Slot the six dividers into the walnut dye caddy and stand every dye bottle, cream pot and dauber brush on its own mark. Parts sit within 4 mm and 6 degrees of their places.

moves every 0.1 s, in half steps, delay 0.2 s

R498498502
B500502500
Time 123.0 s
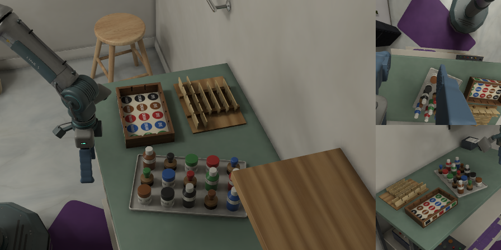C546 R442797504500600501492499600090e367683536

R498496502 B501508498
B502517497
B503526495
B504535494
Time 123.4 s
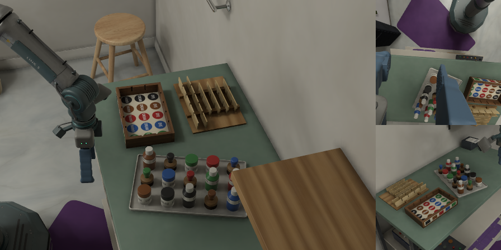C546 R442797505500600501493499600090e367683537

B506543492
B507550490
B507556489
B507562488
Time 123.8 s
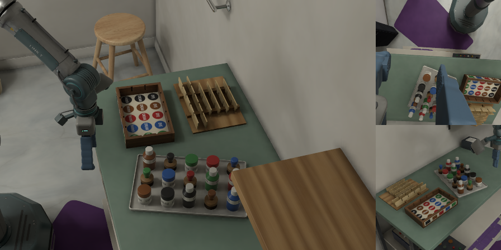C546 R442797517500600501494499600090e367683549

B508567487
B509571487
B510574486
B510576486
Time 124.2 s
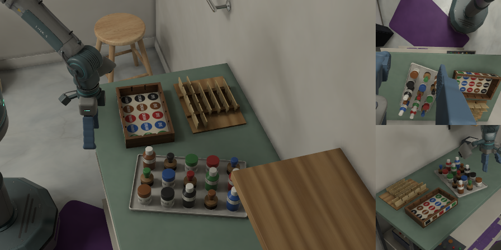C546 R441797538500600501498499600090e368683571

B510577485
B510576486
B510575486
B509572486
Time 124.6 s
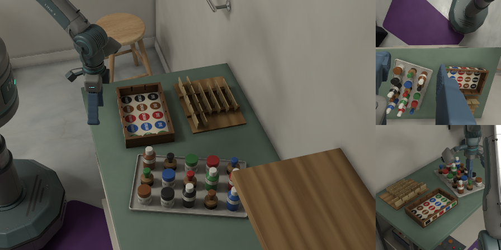C546 R442797563500600501502499600090e370683598

B508569487
B508564488
B508558489
B507552490
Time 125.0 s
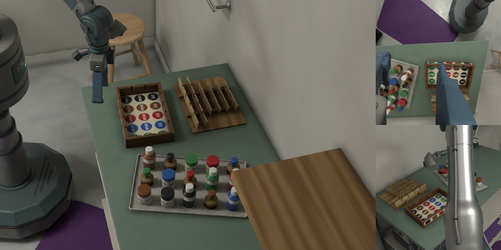C546 R444797586500600501505499600090e373683625

B505545492
B504537493
B504529494
B503520496
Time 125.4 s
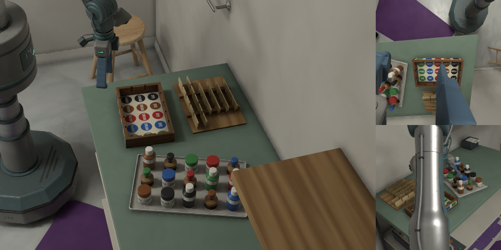C546 R445797603500600500508500600090e376683644

B501511498
B502505499
B508507496
B518513493
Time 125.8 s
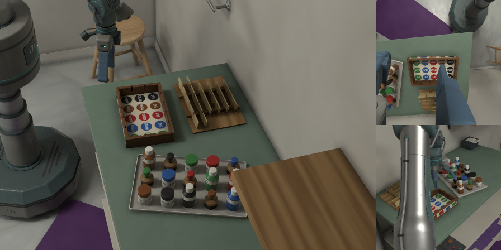C546 R446797609500600500509500600090e378683653

B528521489
B537527485
B544533482
B550538480
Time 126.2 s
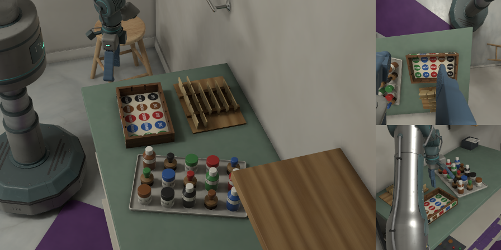C546 R453797611500600501511499599090e384683656

B554541478
B557542477
B558543477
B556542478
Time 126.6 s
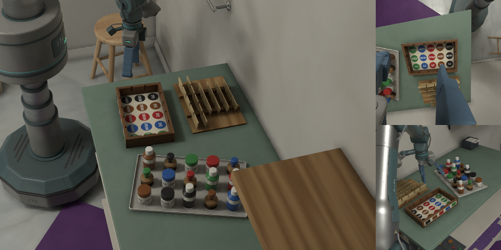C546 R469797616500600501517499599090e402683664

B552539479
B547535481
B541531484
B533525487
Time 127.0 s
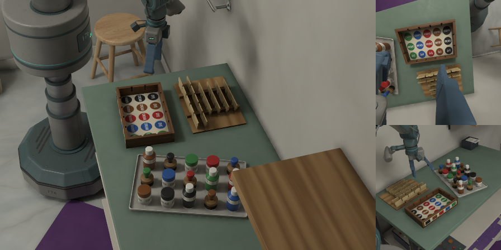C546 R488797621500600501523499597090e424683673

B524518491
B513510494
hold
hold
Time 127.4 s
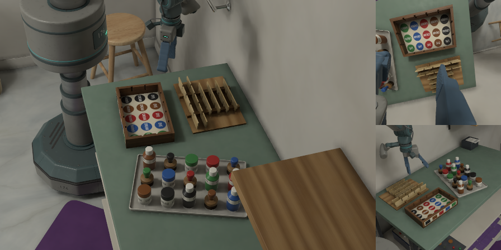C546 R499797623500600500526500597090e438683678

hold
hold
hold
hold
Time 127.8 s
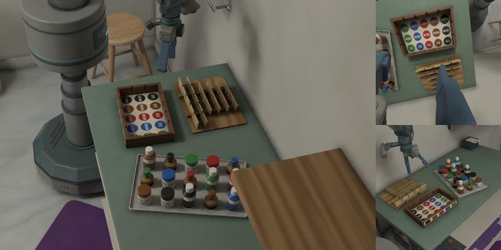C546 R499797623500600501526499596090e439683679

hold
R501490502500494500460
R503486503500488500460
R507494504500480500460
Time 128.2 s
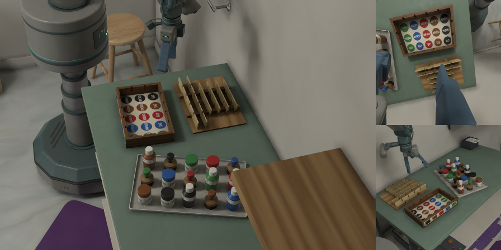C546 R499797623500600501526499597090e439683679

R510510506500472500460
R511522504500466500460
R513526504500462500470
R512526505500462500500
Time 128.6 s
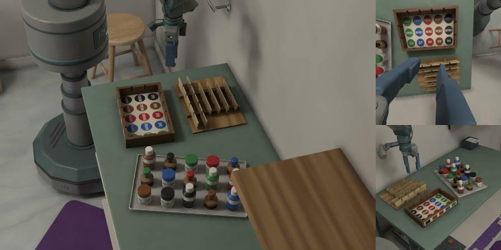C546 R501798623500600501511499599036e440683678

R514526504500460498500
R514526505500460498500
R514526504500460500500
R515524505498462500500
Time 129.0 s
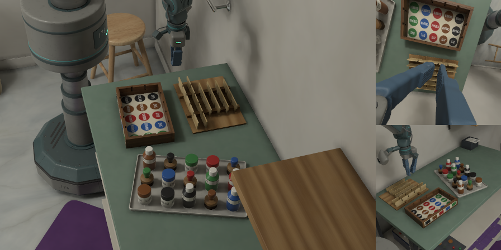C546 R504803623501600501483499599010e443686677

R515526504498462499500
R513526505500460500500
R512526503500460500500
R514526503500460500500
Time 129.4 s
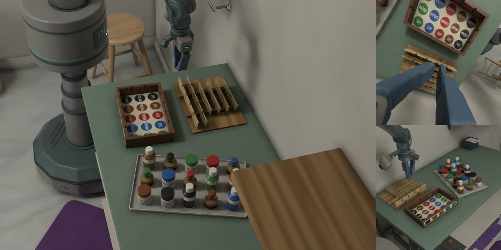C546 R507809624500600500457500590010e447690675

R514526504498462499500
R514526505500462500500
R513526506500460500500
R514526502500460500500
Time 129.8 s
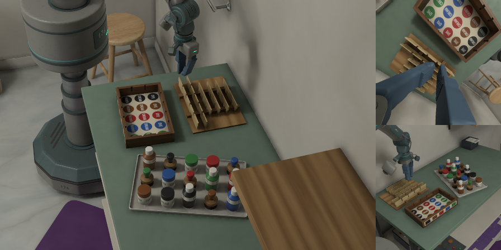C546 R510815624500600500434500575010e450694674

R514526503499460499500
R514526502499462498500
R513526505500462500500
R514526503500462500500
